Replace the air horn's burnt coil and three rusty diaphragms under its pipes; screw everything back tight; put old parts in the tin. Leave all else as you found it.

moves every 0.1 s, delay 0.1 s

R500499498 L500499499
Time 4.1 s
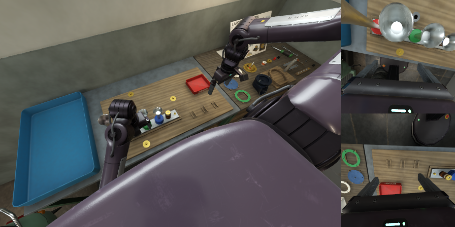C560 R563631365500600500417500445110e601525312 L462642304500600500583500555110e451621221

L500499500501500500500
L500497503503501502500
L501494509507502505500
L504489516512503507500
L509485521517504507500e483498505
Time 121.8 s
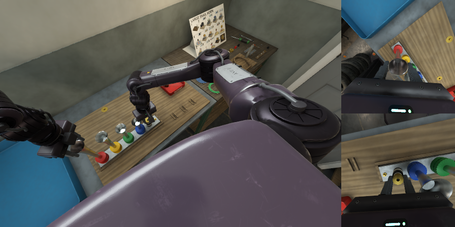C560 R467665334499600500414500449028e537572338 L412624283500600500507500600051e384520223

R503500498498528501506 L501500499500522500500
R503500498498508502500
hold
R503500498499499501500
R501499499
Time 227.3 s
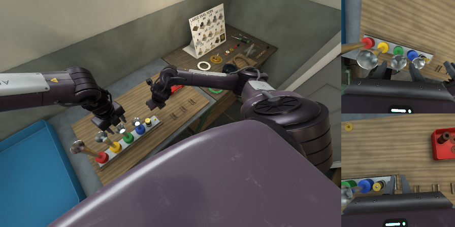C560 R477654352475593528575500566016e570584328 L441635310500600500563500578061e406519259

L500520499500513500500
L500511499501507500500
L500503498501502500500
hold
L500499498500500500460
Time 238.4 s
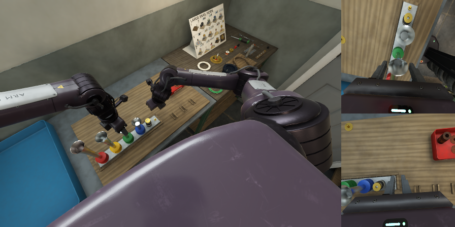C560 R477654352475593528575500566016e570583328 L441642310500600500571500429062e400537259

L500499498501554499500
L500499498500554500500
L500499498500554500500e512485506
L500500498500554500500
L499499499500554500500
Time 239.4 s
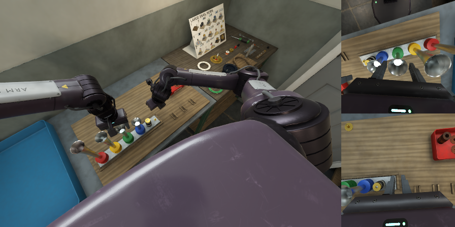C560 R477654352475593528575500566016e569583328 L441642310500600499404500474062e406526262

L500499498500554500500e501501501
L500499498500554500460e503500502
L500499499500554500460e501500501
L500499499500550500460e498504500
L499500498500530500500
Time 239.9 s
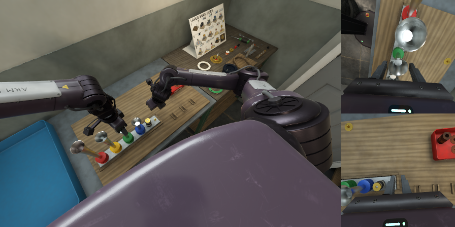C560 R477654352475593528575500566016e569583328 L441641310499600500429500570062e406525262

L499500498500505500460
L499500498500477500490
L500500498500456500490
L500500498500447500490
L500500498500445500500
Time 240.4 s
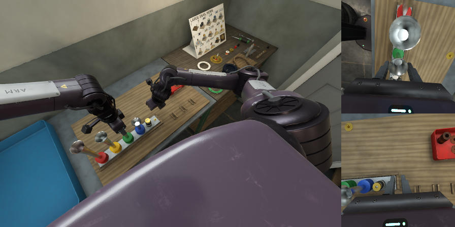C560 R477654352475593528575500566016e569583328 L441641310499600499423500564050e404529261

L500500498501445500500
L500500498501446500500
L500500498500446500500e495512498
L500500498500446500500
L500500498500446500500e496512498
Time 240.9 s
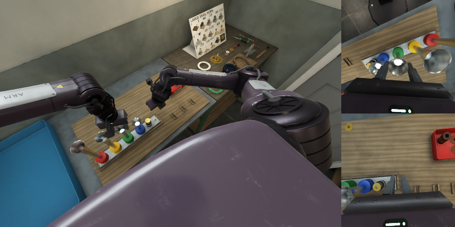C560 R477654352475593528575500566016e570583328 L441641310500600500406500465050e399538259

L500500498500445500500
L500500498500445500500
L500500498500446500500e498507499
L500500498500446499500e502502501
L500500498500446500500e499502500
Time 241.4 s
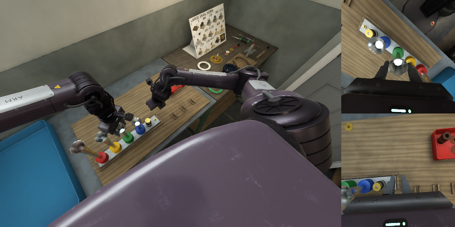C560 R477653352475593528575500566016e570583328 L441641310500600500483500401050e397543258

L500500498500446500500e501500501
L500500498500445500500e501500501
L500500498500446500500e501502501
L500500498500446500500e501502501
L500500498500446500500e501503501
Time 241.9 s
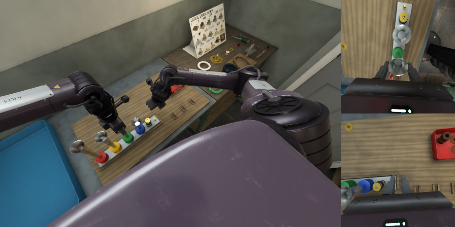C560 R477653352475593528575500566016e570583328 L441641310500600500577500436050e397544257

L500500498500446500500e501500501
L499500498500445500500e501502501
L500500498500449500511
L499500498500470500500
hold
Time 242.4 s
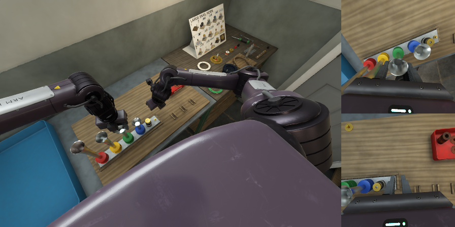C560 R477654352475593528575500566016e570583328 L441641310500600500594500533050e396546257

hold
L500500499
hold
hold
hold
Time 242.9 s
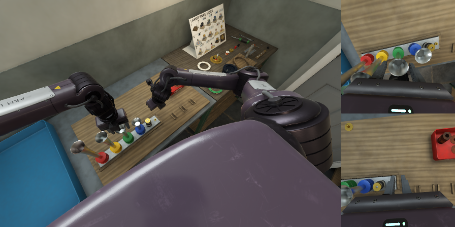C560 R477654352475593528575500566016e570583328 L441642310500600500592500540061e397547257

hold
L500499498500524500500
L500499498500547500500e503488503
L500500498500554500500
L500499499500554500500e504485503
L500499499500554499500
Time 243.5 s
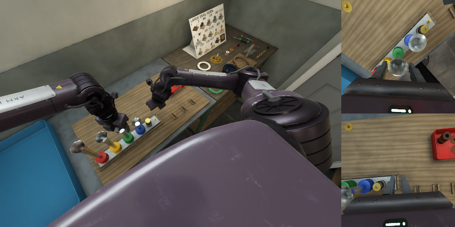C560 R477654352475593528575500566016e570583328 L441641310500600500599500484061e398543258

L499499498500554500500
L499500498501554500500e507485504
L500499498500554500500
L500499498500554500500
L500500498500554500500e509486504
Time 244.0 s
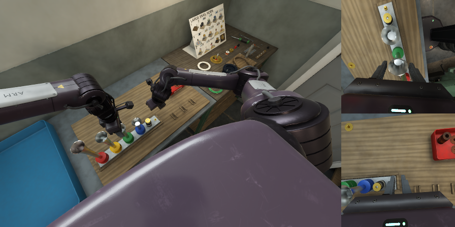C560 R477654352475593528575500566016e570583328 L441641310500600500526500403061e401534260

L499499498500554500500
L500499499500554500500
L500499499500554499500
L499499498500554499500e507492503
L499499498501554500500e501500501
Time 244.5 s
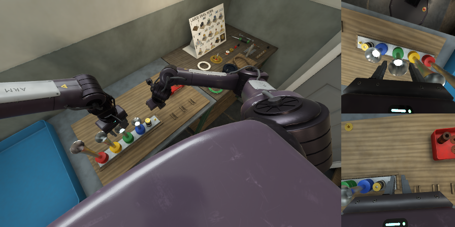C560 R477653352475593528575500566016e570583328 L441641310500600499437500422061e406526261

L500500498501555500500e500502501
L500500498500554500500e502501502
L500499499500554500500e502501502
L500499499500554500500e501501501
L500499499500554500460e500502501
